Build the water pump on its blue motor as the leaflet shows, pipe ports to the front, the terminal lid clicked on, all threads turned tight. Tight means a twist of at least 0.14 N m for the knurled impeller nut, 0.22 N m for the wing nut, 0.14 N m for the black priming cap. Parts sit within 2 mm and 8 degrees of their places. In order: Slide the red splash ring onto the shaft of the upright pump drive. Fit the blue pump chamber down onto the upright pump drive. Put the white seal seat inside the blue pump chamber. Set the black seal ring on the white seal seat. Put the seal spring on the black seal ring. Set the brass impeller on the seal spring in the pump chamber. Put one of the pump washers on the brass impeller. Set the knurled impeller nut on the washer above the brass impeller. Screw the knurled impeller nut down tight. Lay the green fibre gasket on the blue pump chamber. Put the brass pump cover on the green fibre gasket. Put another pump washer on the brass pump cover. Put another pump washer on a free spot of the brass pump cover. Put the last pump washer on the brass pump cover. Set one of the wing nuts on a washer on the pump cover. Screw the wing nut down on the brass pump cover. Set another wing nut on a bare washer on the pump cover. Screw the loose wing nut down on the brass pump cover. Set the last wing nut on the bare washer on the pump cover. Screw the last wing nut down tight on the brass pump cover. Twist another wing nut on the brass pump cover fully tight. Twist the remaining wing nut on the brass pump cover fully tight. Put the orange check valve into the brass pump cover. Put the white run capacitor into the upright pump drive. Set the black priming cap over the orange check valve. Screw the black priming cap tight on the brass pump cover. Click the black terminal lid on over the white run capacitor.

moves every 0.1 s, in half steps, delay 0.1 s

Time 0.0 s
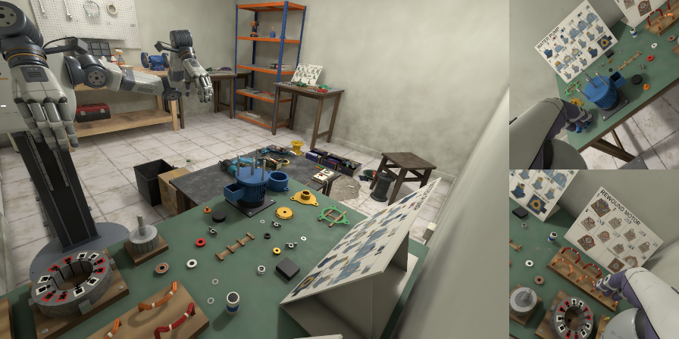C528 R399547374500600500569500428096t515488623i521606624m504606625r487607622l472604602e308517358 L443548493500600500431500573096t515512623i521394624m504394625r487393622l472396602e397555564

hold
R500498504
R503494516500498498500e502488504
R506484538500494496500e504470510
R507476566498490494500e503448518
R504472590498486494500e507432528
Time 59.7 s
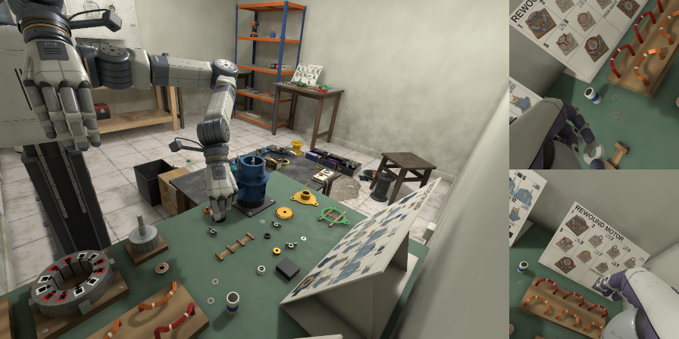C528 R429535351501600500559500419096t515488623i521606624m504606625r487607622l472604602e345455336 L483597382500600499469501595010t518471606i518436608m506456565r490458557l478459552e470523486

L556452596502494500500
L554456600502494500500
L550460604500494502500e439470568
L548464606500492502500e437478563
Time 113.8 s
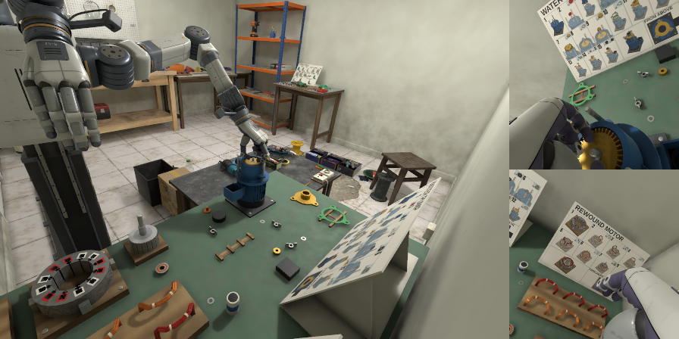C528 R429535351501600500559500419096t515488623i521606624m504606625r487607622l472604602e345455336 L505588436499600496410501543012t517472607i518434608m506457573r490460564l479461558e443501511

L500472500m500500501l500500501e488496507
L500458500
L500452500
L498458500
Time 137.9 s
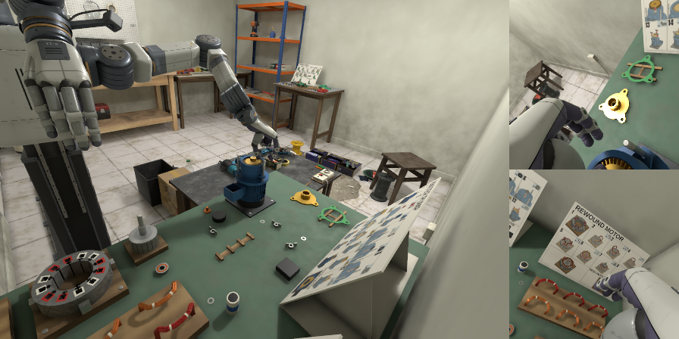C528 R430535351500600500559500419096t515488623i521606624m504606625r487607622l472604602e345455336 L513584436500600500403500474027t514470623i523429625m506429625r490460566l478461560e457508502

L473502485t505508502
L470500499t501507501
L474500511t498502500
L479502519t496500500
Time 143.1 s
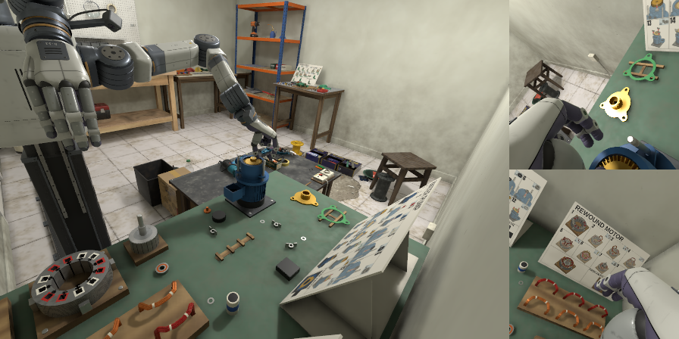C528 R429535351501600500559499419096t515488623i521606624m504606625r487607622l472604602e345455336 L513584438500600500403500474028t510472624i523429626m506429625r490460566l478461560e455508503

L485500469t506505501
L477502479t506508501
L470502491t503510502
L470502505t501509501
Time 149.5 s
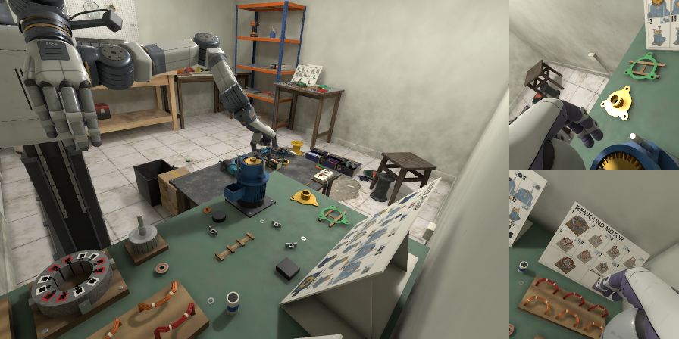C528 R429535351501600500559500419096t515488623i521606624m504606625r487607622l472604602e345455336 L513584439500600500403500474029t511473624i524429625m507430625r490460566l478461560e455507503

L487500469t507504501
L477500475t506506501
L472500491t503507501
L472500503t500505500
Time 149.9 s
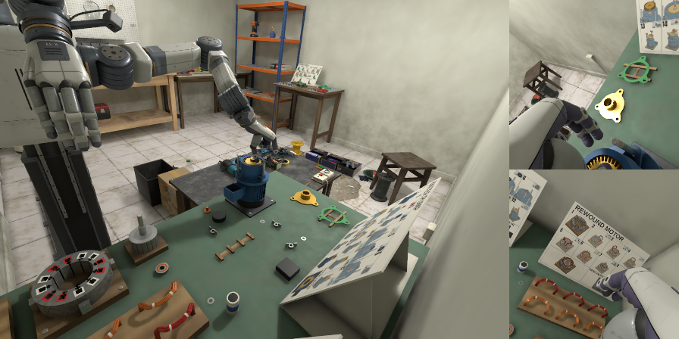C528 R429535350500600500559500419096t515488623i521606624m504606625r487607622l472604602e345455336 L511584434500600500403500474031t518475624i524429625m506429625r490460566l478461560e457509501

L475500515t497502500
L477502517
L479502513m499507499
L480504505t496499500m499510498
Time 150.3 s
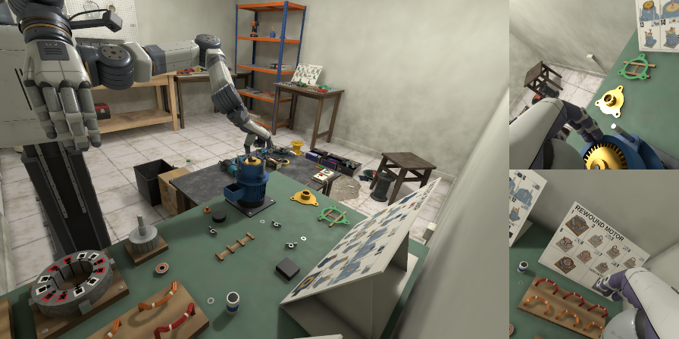C528 R430535351500600500559500419096t515488623i521606624m504606625r487607622l472604602e345455336 L507584435501600500403501474040t517479624i524429625m507420627r490460566l478461560e455506503

L480504501t498498500m498513497
L480504499m499516496
Lm499519495
L488506498m499523495
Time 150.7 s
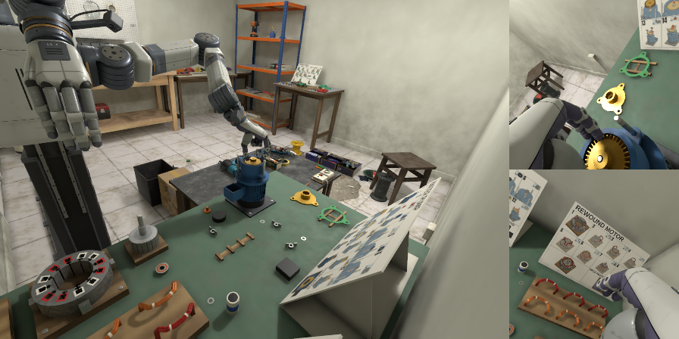C528 R430535351500600500559500419096t515488623i521606624m504606625r487607622l472604602e345455336 L505584436501600500403501474040t515477624i524429625m506416627r490460566l478461560e454506504

Lm499525494
Lm499527493
Lm499529491
Lm499531490
Lt500499500i500502500m499521493
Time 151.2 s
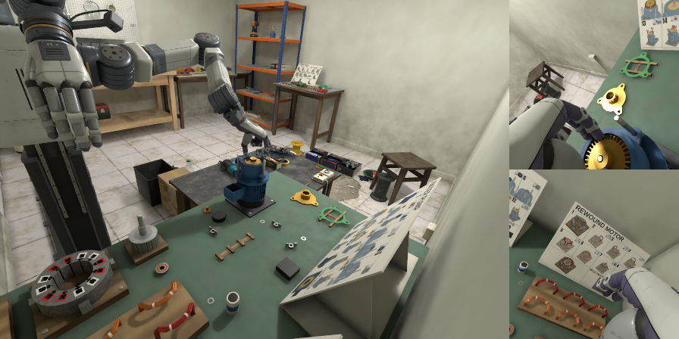C528 R430535351500600500559500419096t515488623i521606624m504606625r487607622l472604602e345455336 L506584436502600501403502474039t515477624i524429625m506418627r490460566l478461560e454506503

Lt500496500i500504500m500508497
Li500504500m500504498
Lt500496500i500504500m500502499
Lt500497500i500504500m500501499
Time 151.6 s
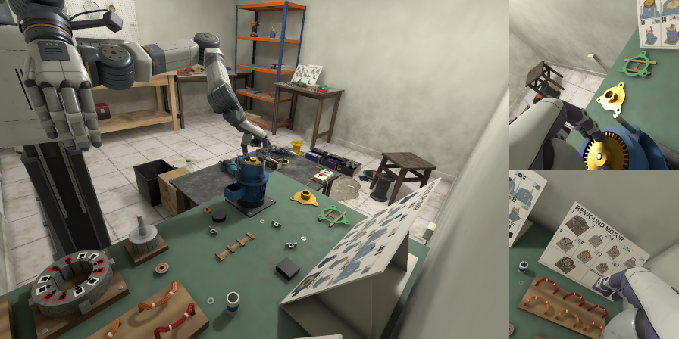C528 R429535351501600500559500419096t515488623i521606624m504606625r487607622l472604602e345455336 L504584436501600500403501474036t515473624i524433625m506413626r490460566l478461560e454506503

Lt500497500i500504500m500501499
Lt500497500i500505500m500500499
Lt500497500i500505500
Lt500497500i500505500
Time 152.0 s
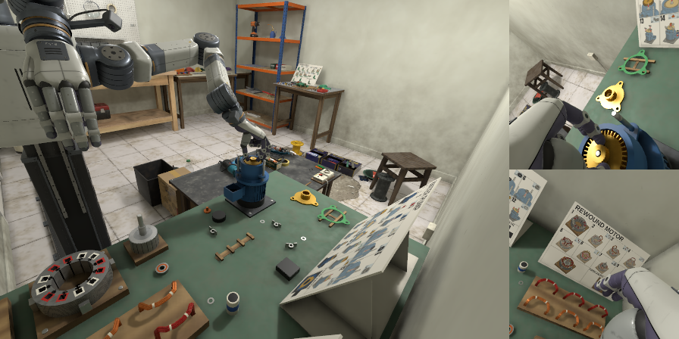C528 R429535351501600500559500419096t515488623i521606624m504606625r487607622l472604602e345455336 L504584436500600500403500474031t515470624i524437626m506410625r490460566l478461560e454506503

Lt500497500i500500499m500501500
Lt500497500i500499499
Lt500500499i499504499m500502500
Lt501490497i499509498m500507500r500499498l501499498
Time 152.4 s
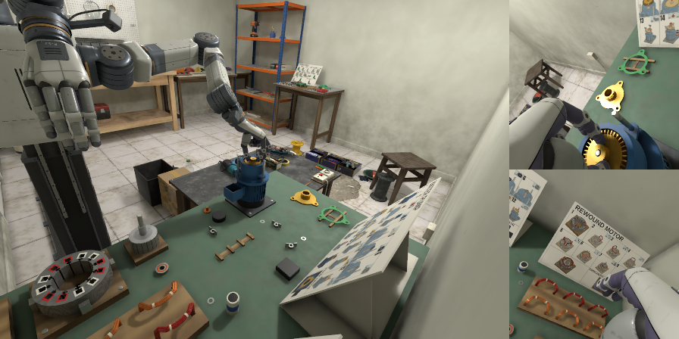C528 R429535351501600500559500419096t515488623i521606624m504606625r487607622l472604602e345455336 L504584436500600500403500474030t515468624i524437625m506410625r490460566l478461560e454506503

Lt502482493i498514496m500512499r500500497l501500497
Lt503477491i498514495m500514498r500500497l501500497
Lr500500497l501500497
Lt502479492m500514498r500500497
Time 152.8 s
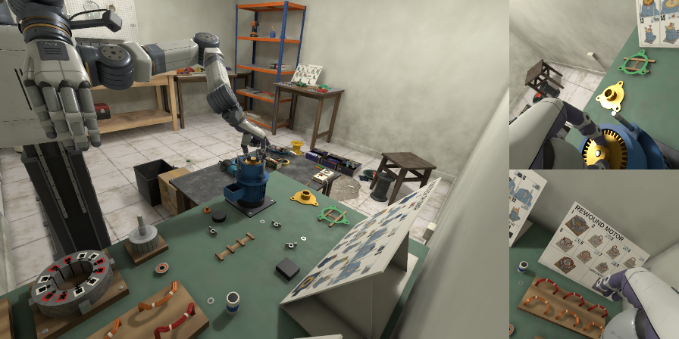C528 R429535351501600500559500419096t515488623i521606624m504606625r487607622l472604602e345455336 L504584436500600500403500474026t515466623i524440625m506411625r490460563l479461557e454506503

Li497512496r500500497l500500498
Lr500500497l500500498
hold
Lr500499497l500499498
hold
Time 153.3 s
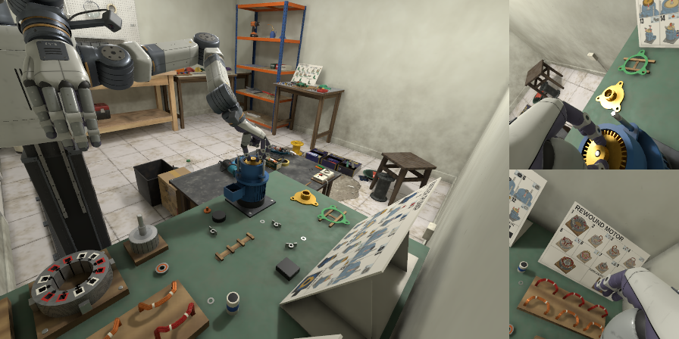C528 R429535351501600500559500419096t515488623i521606624m504606625r487607622l472604602e345455336 L504584436500600500403501474026t515466623i524440625m506411625r490460558l479460553e454506503

hold
Lr499499499l500499499
hold
L498502500500506502500
L498502500500516502500r500499499l500499499
L498502500500522502500
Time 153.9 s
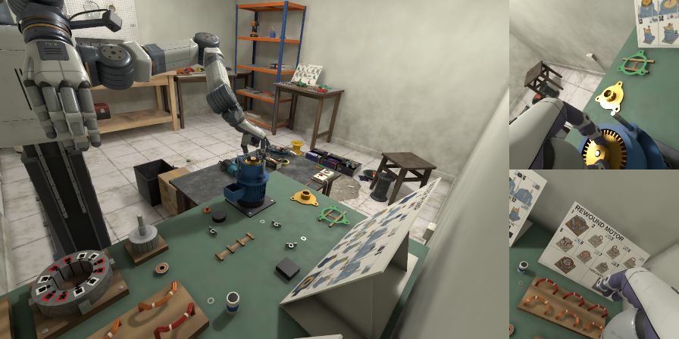C528 R429535351501600500559500419096t515488623i521606624m504606625r487607622l472604602e345455336 L504584436500600501402500478026t515466623i524440625m505411625r490458557l478459552e454505504

L498502500500524502500
L500500500500498500500
hold
hold
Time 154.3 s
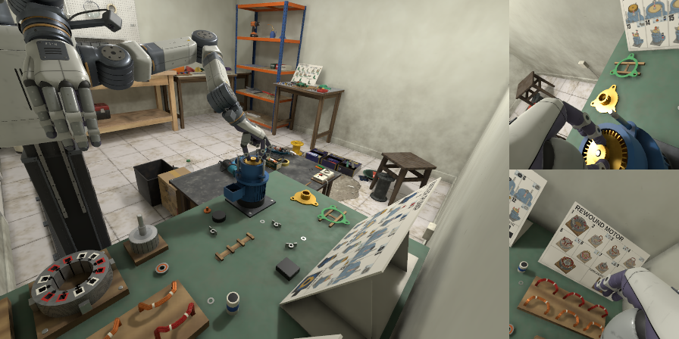C528 R429535351501600500559500419096t515488623i521606624m504606625r487607622l472604602e345455336 L504584436501600501402501481026t515467624i524440625m505411625r490458556l478458551e453505504

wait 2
Lt502483494i498510497m501512499r500499500
Lt500493498i499504499m500504500
Lt500501500i500499500m500499500r500501500
L500492500t500501500i500499500m500498500r500501500
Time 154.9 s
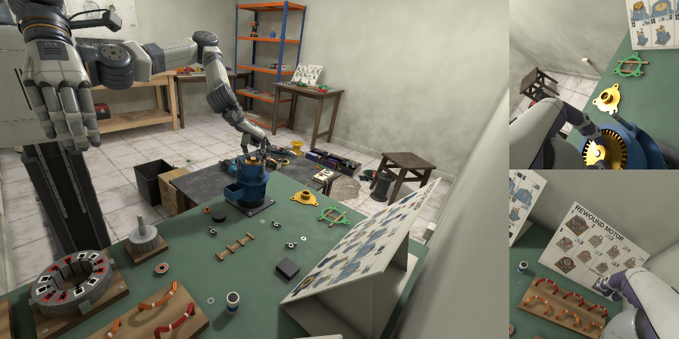C528 R429535351501600500559500419096t515488623i521606624m504606625r487607622l472604602e345455336 L504584436501600501402501481028t514468624i524439626m505410625r490458556l478458551e453505504

L500480500t500501500
L500464500m500500499
L500454500m500504500
L500464500t500507500i500491499m501507500r500502502l500501501
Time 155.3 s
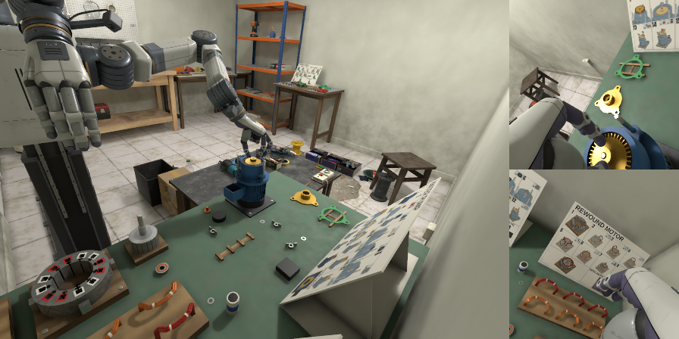C528 R429535351501600500559500419096t515488623i521606624m504606625r487607622l472604602e345455336 L504579436500600501402500481029t515468624i524438626m505410625r490458556l478458551e451504505

L500482500t500508501i500490500m501508501r500501506l501502505
Lt500507500m501509500r500501506l500501504
Lt501504500m500509500l501502504
Lm500510500r500500502l501502503
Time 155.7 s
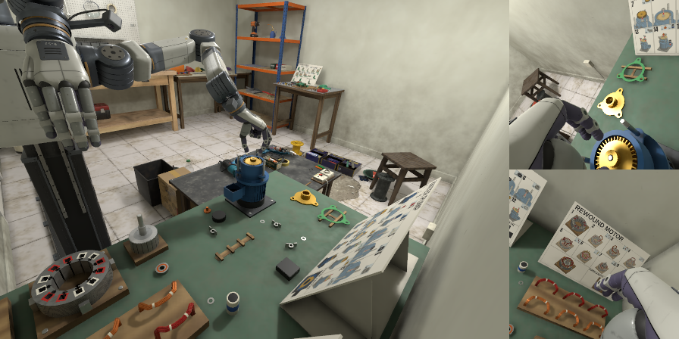C528 R429535351501600500559500419096t515488623i521606624m504606625r487607622l472604602e345455336 L504576436500600501402500481036t515476624i524429626m506421625r490460562l478460555e451503506

Lt500499500i500502500m500508500r500500504l501501504
hold
Lt500500501m500501500
Lt501492499i499505499m500504499r500500499l500499500
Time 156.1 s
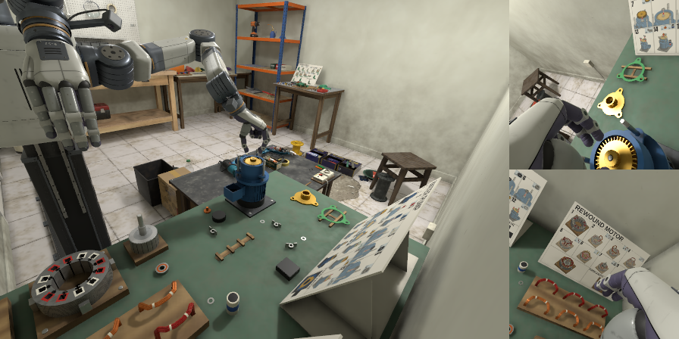C528 R429535351501600500559500419096t515488623i521606624m504606625r487607622l472604602e345455336 L504576436500600501402500481031t515476624i524431626m506429625r490460566l479461559e451503506

L500504500500496500500t501497499i500503499m500502499r499500500
L498514500498490500500t500501500i500499500m500502500r500500501
L498522500498488500500t499504501i501498501r500500501l500500501
L500526500
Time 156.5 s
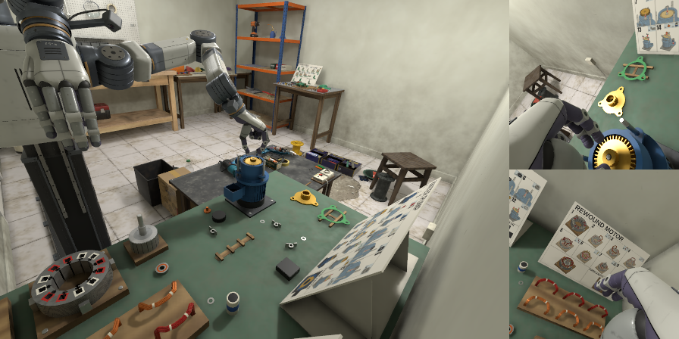C528 R429535351501600500559500419096t515488623i521606624m504606625r487607622l472604602e345455336 L503578436500600500403500476028t515474624i524432625m506431625r490460566l479460559e452504505

L500526500
L500522500
L500518500
L500512500
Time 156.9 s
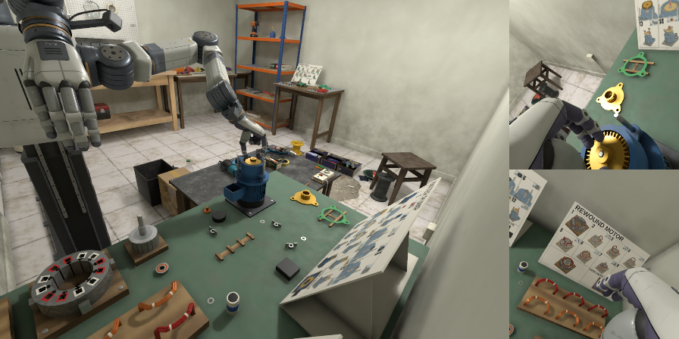C528 R429535351501600500559500419096t515488623i521606624m504606625r487607622l472604602e345455336 L504583436500600500403500475029t515475625i524432626m506431625r490460566l479461560e453505504

L500508500
hold
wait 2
Lt500494500i500507500m500505500
hold
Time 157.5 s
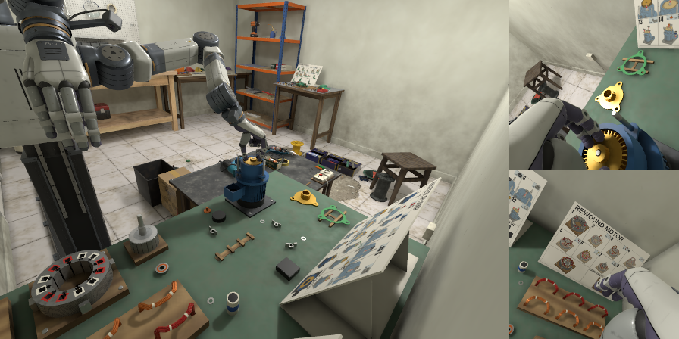C528 R429535351501600500559500419096t515488623i521606624m504606625r487607622l472604602e345455336 L504584436500600500403500475029t515475625i524432626m506431625r490460566l479461560e454505504

Lt500494500i500507499m500505500
Lt500495500i499505499m500505500
Lt500495500i499502499m500505500
Lt500495500m500505500
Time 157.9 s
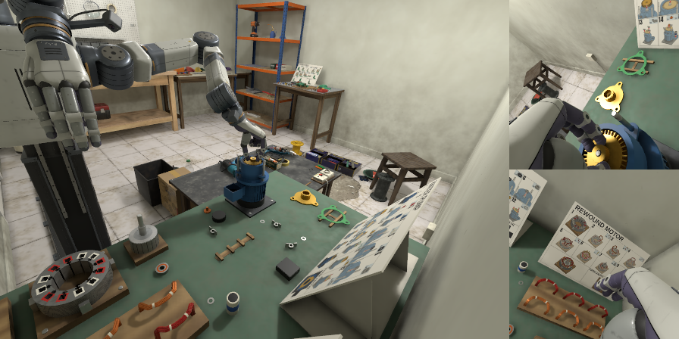C528 R429535351501600500559500419096t515488623i521606624m504606625r487607622l472604602e345455336 L504584436500600500403500475015t515468625i524438626m506438625r490460566l479461560e454505504

Lt501495498i499504499m500502499
Lt502485494i499510497m500506496r500500498l500500498
Lt502478491i498513496m500510495r500500497l501500497
hold
Lr500500497l501499497
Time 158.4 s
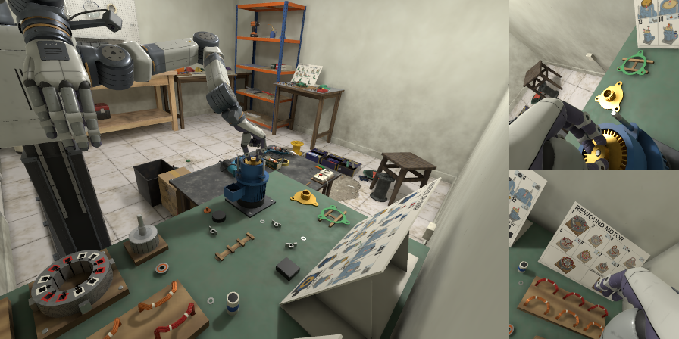C528 R429535351501600500559500419096t515488623i521606624m504606625r487607622l472604602e345455336 L504584436500600500403500475011t515466624i524439625m507440625r490460564l479461557e454505504

Lm499509496r500500497
Ll500500498
Lr500500497l500500498
hold
Lt502480493r500499497l500499498
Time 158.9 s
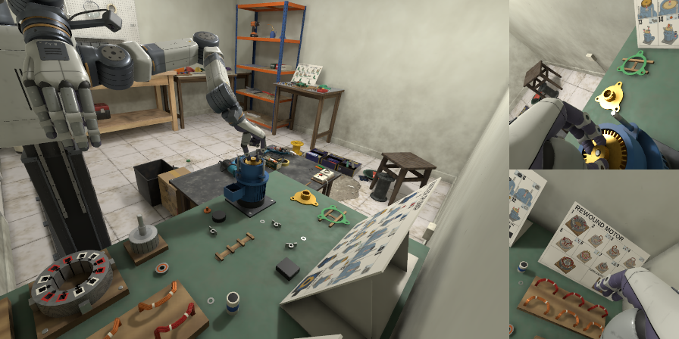C528 R429535351501600500559500419096t515488623i521606624m504606625r487607622l472604602e345455336 L504584436500600500403500475011t515465624i524439625m506440625r490460559l479460554e454505504

hold
Lr500499498l500499498
L500498500500502502500
L500498500500512502500
L500500500500520500500i498512496r500499499
L500500500500522500500
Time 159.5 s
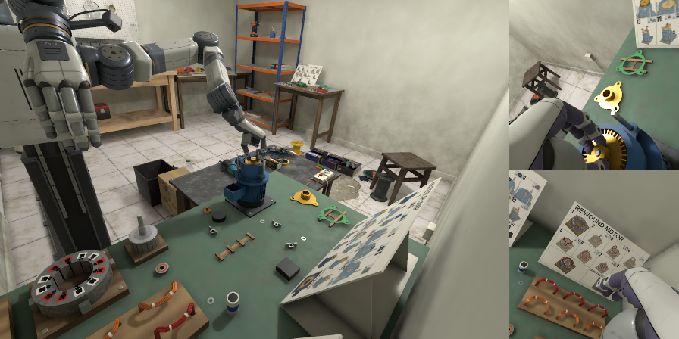C528 R429535351501600500559500419096t515488623i521606624m504606625r487607622l472604602e345455336 L504584436499600500402499480011t515466624i524439625m506440625r490459557l478459552e453504504

L500498500500522500500
L500498500500524500500r499499499
L500500500500524500500
L500500500500524500500
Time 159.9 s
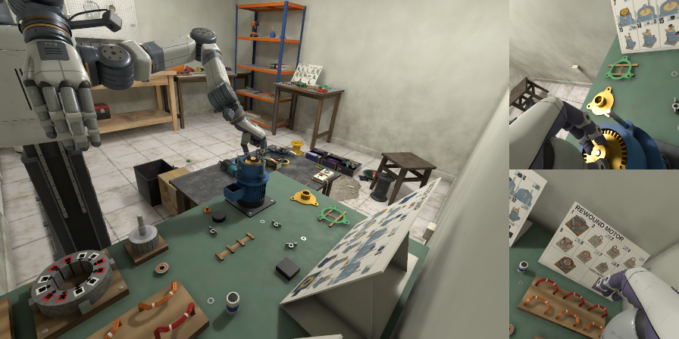C528 R429535351501600500559500419096t515488623i521606624m504606625r487607622l472604602e345455336 L504584436500600500400500495011t515466624i525439625m506440625r490458556l478459551e450501506

L500498500500522500500
L500498500500522500500
L500498500500524500500
L500498500498524500500l500500499
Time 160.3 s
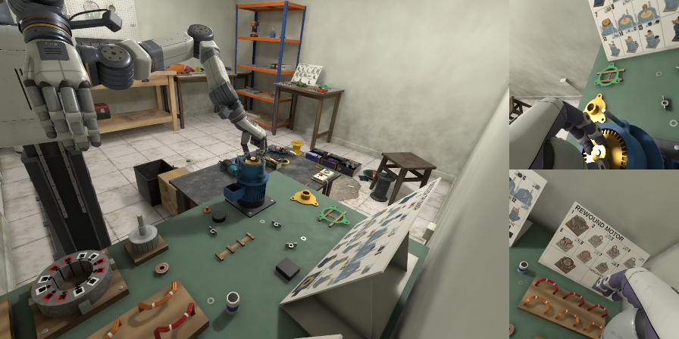C528 R429535351501600500559500419096t515488623i521606624m504606625r487607622l472604602e345455336 L504584436500600500401500511011t515466624i525439625m506440625r490458556l478459551e447499507

L500500500498524500500
L500498500500522500500r500499500
L500498498500522500500e490494506
L500500498500524500500t500477491i497514495m500509496
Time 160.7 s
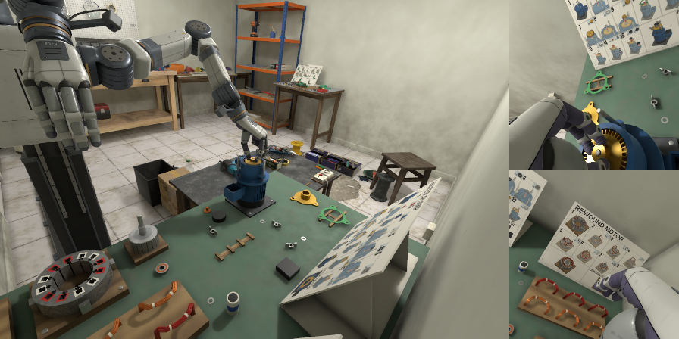C528 R429535351501600500559500419096t515488623i521606624m504606625r487607622l472604602e345455336 L504584436500600500403500526011t516466624i525439626m506440625r490457556l478459551e445497508

L500498498500524500500t501474489i497515494m500511495
L500498498500524500500t501471487i496516493m500512494
L500498498500524500500
L500498498500524500500i497516494
